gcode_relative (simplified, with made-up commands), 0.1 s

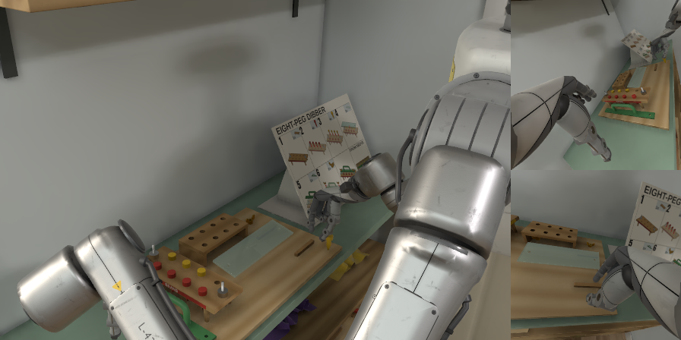R 405 -229 81, 15 27 -95, 86 -52 -1, 15, tips 15 29 134, 16 73 136, 7 47 80, -11 44 71. L 532 311 219, 12 -34 -93, -55 76 -35, 104, tips 9 10 133, 25 -112 135, 7 -113 135, -11 -113 131. Camera 44 778 759, 42 -79 -44, -88 -48 2

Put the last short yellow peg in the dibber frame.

T1 G91 G1 X-8.6 Y-13.7 Z-1.5 A-0.2 B-0.1 C-0.5 S15.2
